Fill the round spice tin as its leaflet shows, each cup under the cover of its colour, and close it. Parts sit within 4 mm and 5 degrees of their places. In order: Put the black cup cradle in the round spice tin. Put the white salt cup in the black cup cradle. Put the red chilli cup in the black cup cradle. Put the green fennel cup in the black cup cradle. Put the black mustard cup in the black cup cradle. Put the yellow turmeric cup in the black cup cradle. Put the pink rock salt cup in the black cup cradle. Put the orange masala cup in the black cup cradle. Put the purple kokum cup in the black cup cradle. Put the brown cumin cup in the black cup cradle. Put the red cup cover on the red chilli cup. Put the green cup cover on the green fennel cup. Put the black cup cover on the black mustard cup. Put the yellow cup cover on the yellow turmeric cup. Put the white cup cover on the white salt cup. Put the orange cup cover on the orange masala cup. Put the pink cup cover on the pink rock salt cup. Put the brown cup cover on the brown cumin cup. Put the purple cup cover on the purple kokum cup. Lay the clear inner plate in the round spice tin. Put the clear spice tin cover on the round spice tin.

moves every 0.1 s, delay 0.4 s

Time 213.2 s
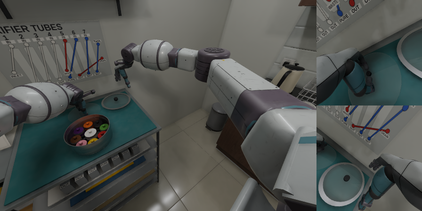C538 R436605450500600500431500573119t521486652i534630653m509630654e551544369 L372640409500600500568500427014t524466633i526418635m508446593e395548280

Li500504500
Lt500503499i500505500
Li500504500
Lt500499499i500501500m500500499
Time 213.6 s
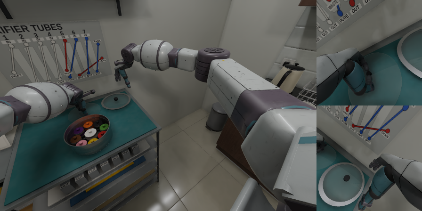C538 R436605450500600500431500573119t521486652i534630653m509630654e551544369 L372640409500600500568500427008t524462634i526422635m508446593e395548279

Lt500495499i500502499m500500497
Lt501492498i501504498m500501496
Lm500500496
Rt500503501i500497501m500498500 L501499500t501493498i501506498m500500496
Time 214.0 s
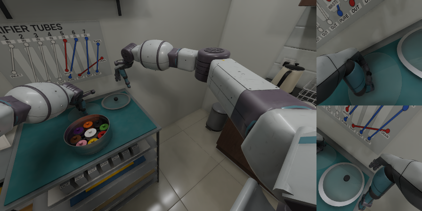C538 R436605450500600500431500573119t521486652i534630653m509630654e551544369 L372640409500600500568500427007t524463633i527426635m508446593e395548279

L501488500m500500496
Rt500505501i500496501 L501474499m500500496
Ri500497500m500496500 L502457495i501507497m500500496e488467491
Rt500505501i500498500m500498500 L506450489m500500496e485458488
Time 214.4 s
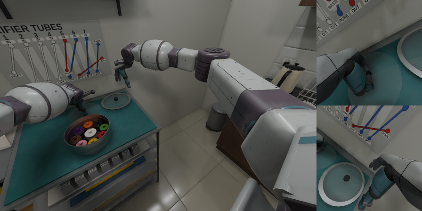C538 R436605450500600500431500573119t521486652i534630653m509630654e551544369 L372640408500600500568500427004t524460632i527427634m509446589e395549279

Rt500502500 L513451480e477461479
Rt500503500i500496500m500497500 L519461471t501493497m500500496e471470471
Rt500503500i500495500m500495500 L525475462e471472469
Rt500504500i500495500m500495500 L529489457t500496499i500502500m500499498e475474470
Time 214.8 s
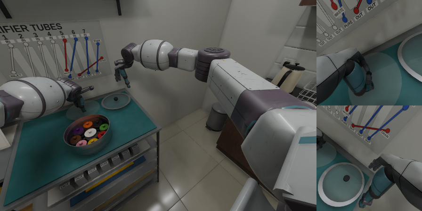C539 R436605450500600500431500573115t521491653i534625655m509628654e551544369 L372631407500600500568500427003t524460633i527427635m509446584e393542277

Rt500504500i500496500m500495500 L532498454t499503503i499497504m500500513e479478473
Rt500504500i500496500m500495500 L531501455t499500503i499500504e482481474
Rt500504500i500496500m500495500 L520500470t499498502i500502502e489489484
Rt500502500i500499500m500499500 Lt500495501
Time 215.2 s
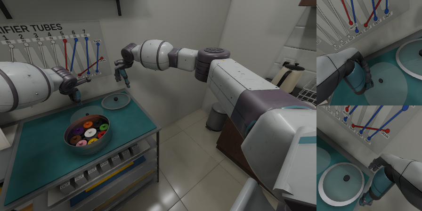C538 R436605450500600500431500573107t521495653i534621655m509624654e551544369 L379615397500600501568501427000t525454630i528434632m509446580e382527267

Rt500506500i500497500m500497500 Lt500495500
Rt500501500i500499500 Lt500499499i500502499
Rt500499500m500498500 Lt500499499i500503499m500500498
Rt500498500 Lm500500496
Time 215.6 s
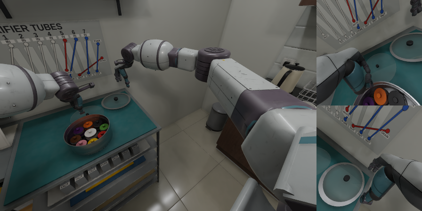C538 R436604450500600500431500573096t521500653i534616655m509617654e551544369 L390614380499600501568501427000t524454633i527433636m509446592e374519257

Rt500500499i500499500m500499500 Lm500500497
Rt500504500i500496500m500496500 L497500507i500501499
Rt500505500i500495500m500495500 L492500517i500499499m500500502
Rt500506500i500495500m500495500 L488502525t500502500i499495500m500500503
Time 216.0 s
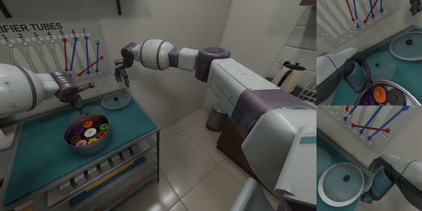C539 R436604450500600500431500573091t521503653i533614655m509615654e551544369 L391614380500600500568500427000t524452633i528434636m509446592e375519256

Rt500505500i500495500m500495500 L486504528t501499500i500498500e513512519
Rt500505500i500495500m500495500 L485510527t500503500i499496500m500500502e514514519
Rt500505500i500495500m500495500 L486513526t500501500i500499500
Rt500505500i500495500m500495500 L488519522t500504500i500496500
